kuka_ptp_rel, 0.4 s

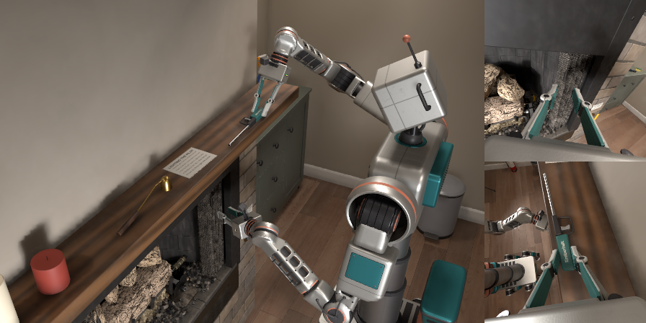R joints 108 12 -61 68 -118 118 -65, 576 17 1388, 14 49 -86, 99 -2 14, 28. L joints 4 13 -1 122 -158 63 143, 617 209 1027, 84 -46 -28, -48 -88 0, 36. Torso joints 371. Camera -143 1505 2221, 40 -74 -54, -88 -47 0

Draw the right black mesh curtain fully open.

R: PTP_REL {A1 0.06, A2 0.18, A3 0.02, A4 0.15, A5 0.05, A6 0.11, A7 -0.03}
R: GRIP(43.9)
L: PTP_REL {A1 -0.14, A2 0.10, A3 0.14, A4 0.17, A5 0.13, A6 0.05, A7 -0.03}
